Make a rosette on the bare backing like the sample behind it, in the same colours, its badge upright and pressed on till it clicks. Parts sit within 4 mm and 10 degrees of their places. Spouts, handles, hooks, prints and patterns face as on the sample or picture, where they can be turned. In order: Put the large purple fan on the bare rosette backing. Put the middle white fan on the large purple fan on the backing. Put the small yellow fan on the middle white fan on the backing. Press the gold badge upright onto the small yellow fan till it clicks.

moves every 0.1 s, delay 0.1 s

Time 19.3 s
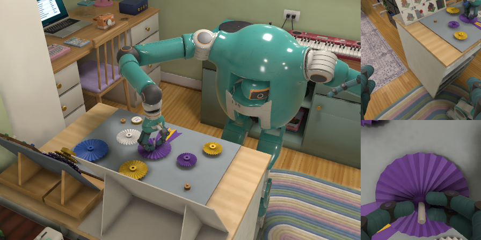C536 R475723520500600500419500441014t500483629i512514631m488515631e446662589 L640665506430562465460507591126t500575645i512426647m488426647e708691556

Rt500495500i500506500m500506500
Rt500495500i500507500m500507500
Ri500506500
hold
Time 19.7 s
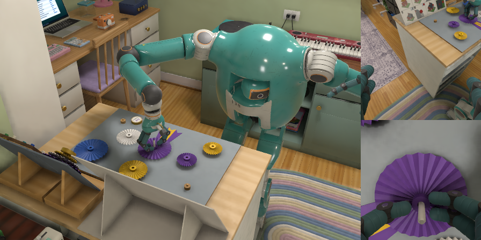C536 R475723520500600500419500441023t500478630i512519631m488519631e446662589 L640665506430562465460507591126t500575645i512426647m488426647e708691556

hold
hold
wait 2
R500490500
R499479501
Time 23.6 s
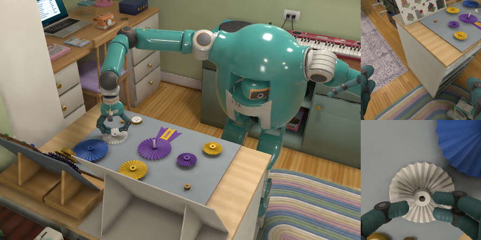C536 R434722541500600500401500490029t500476630i512523631m488523631e443652614 L640665506430562464460507591126t500575645i512426647m488426647e708691557

R500507500
R500506500t500506500i500496500m500495500
R500504500t500512500i500488500m500488500
Rt500503499i500498499m500498499
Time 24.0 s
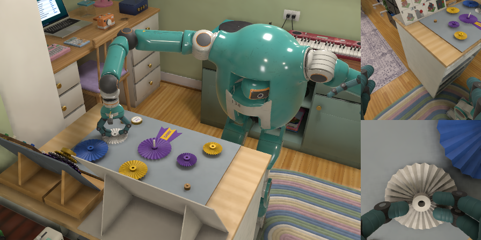C536 R434725541500600500401500490028t500477630i512522631m488522631e443653614 L640665506430562465460507591126t500575645i512426647m488426647e708691557

Rt500501500i500498500m500497500
Rt500497499i500498499m500499499
Rt500501499i500495499m500495499
Rt500504498i500494498m500494498
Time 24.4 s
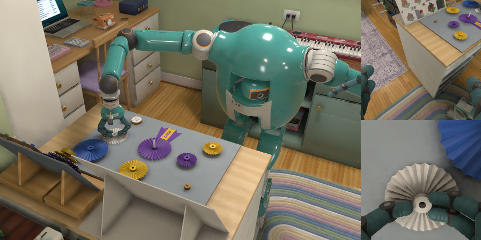C536 R434725541500600500401500490018t500482629i512517631m488516631e443653614 L640665506430563465460507591126t500575645i512426647m488426647e708691557

Rt500505500i500495500m500495500
Rt500501500i500499500m500500499
R500499500t500503499i500497499m500498499
R500495500t500505497i500496497m500497497
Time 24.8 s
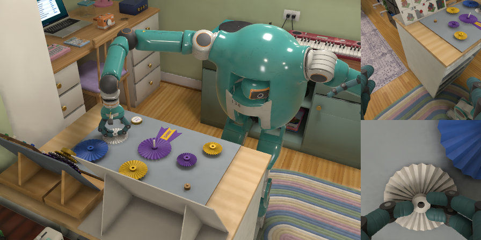C536 R434725541500600500401500490015t500482630i512515631m488514631e443653614 L640665506430562464460507591126t500575645i512426647m488426647e708691557

R500487500m500497498
R501475499t500506497i500495497m500495498
R505467498500499500500t500505498
R518468491500494500500
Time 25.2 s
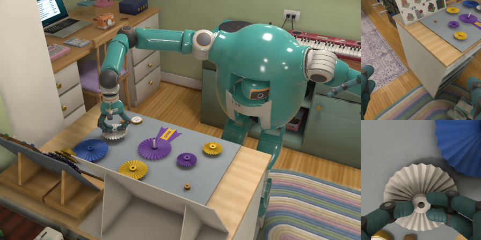C536 R434717541500600500401500490014t500483629i512515631m488514630e443651615 L640665506430562464460507591126t500575645i512426647m488426647e708691557

R533475483500488499500
R543486478500484499500
R547495476500482500500
R548500476500482500500e501509470
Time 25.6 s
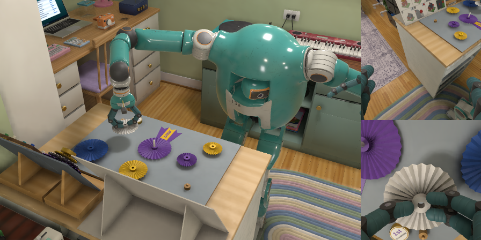C536 R452709532500600500405500468014t500483629i512515631m488514630e443651607 L640665506431563465460507591126t500575645i512426647m488426647e708691557

R547501476500482500500e503507467
R545501477500482500500
R540501480500483499500
R528506486500489499500
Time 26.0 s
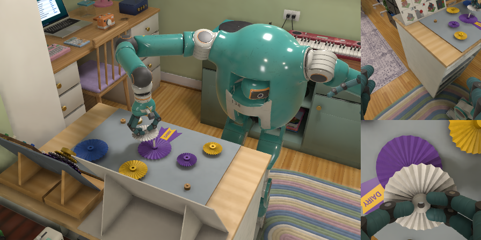C536 R471709522500600500417500444014t500483629i512515631m488514630e445655593 L640665506431563465460507591126t500575645i512426647m488426647e708691557

R516509492
R507507496
R502503499
hold
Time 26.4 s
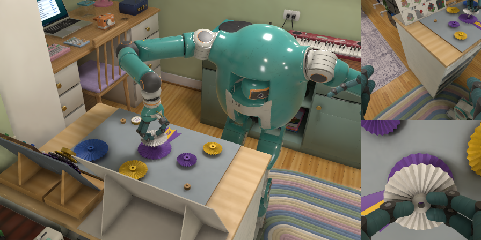C536 R475711520500600500419500441014t500483629i512515631m488514630e446657590 L640665506431563465460507591126t500575645i512426647m488426647e708691557

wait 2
R500502500
R500504500
R500505500
R500505500
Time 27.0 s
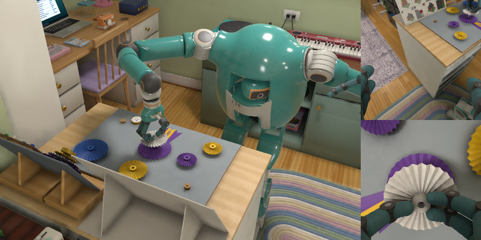C536 R475712520501600500419500442014t500483629i512515631m488514630e446657590 L640665506430562465460507591126t500575645i512426647m488426647e708691557

R500505500
R500506500
R500506500
R500505500
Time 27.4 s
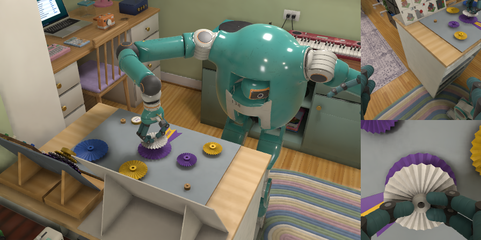C536 R475715520501600500419500442014t500483629i512515631m488514630e446658590 L640665506430562464460507591126t500575645i512426647m488426647e708691557

R500505500
R500506500
R500506500
R500506500
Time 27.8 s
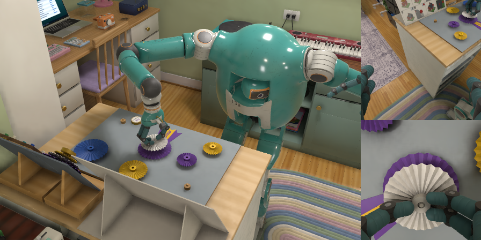C536 R475717520501600500419500442014t500483629i512515631m488514630e446659590 L640665506430562464460507591126t500575645i512426647m488426647e708691557

R500505500
R500505500
R500505500
R500505500t500504499i500496498m500497499
